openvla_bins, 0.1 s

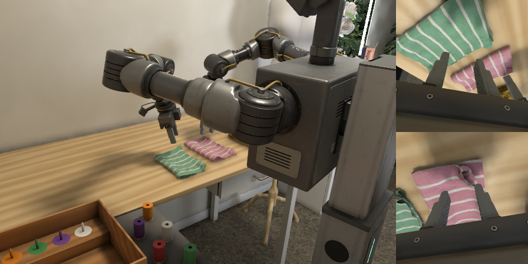R 39 -4 1439, -9 93 34, 79 -14 60, 41. L -90 17 1256, 20 82 54, 10 -56 82, 41. Base. Camera 1392, 4 -92 -39

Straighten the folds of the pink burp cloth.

128 127 128 128 128 129 87 137 129 134 128 120 119 102 128 128 128
